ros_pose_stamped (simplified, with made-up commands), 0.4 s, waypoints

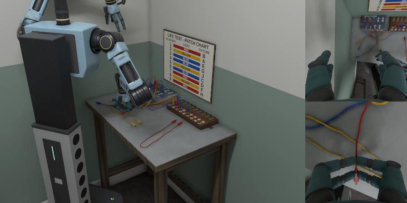R 278 -179 31, 6 0 -100, -6 -100 0, 0, tips 19 -6 109, 19 7 108, -19 10 110, -19 -10 110. L 445 -61 500, 29 2 -96, -51 -84 -17, 112, tips 19 66 131, 19 -66 131, -19 -66 131, -19 66 131. Base. Camera -1132 -926 853, 84 34 -43, 37 -93 -2
right_pose: {position: {x: 0.2778, y: -0.1794, z: 0.0313}, orientation: {x: -0.999, y: 0.028, z: -0.031, w: 0.000}}
right_gripper: {position: 0.0000}
right_thumb: {thumb_x: 0.0186, thumb_y: -0.0060, thumb_z: 0.1086}
right_index: {index_x: 0.0186, index_y: 0.0072, index_z: 0.1083}
right_middle: {middle_x: -0.0186, middle_y: 0.0096, middle_z: 0.1099}
right_ring: {ring_x: -0.0186, ring_y: -0.0096, ring_z: 0.1101}
left_pose: {position: {x: 0.4454, y: -0.0612, z: 0.5000}, orientation: {x: -0.950, y: 0.278, z: -0.137, w: 0.048}}
left_gripper: {position: 0.1117}
left_thumb: {thumb_x: 0.0185, thumb_y: 0.0661, thumb_z: 0.1311}
left_index: {index_x: 0.0186, index_y: -0.0661, index_z: 0.1310}
left_middle: {middle_x: -0.0186, middle_y: -0.0661, middle_z: 0.1310}
left_ring: {ring_x: -0.0186, ring_y: 0.0661, ring_z: 0.1310}
base: {forward: 0.0000, left: 0.0000, turn_left: 0.000}

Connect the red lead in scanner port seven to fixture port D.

right_pose: {position: {x: 0.3030, y: -0.2730, z: 0.0639}, orientation: {x: -0.977, y: -0.214, z: 0.009, w: 0.012}}
right_thumb: {thumb_x: 0.0186, thumb_y: -0.0049, thumb_z: 0.1074}
right_index: {index_x: 0.0186, index_y: 0.0059, index_z: 0.1074}
right_middle: {middle_x: -0.0186, middle_y: 0.0054, middle_z: 0.1068}
right_ring: {ring_x: -0.0186, ring_y: -0.0055, ring_z: 0.1078}
left_pose: {position: {x: 0.4457, y: -0.0617, z: 0.4999}, orientation: {x: -0.950, y: 0.278, z: -0.137, w: 0.048}}
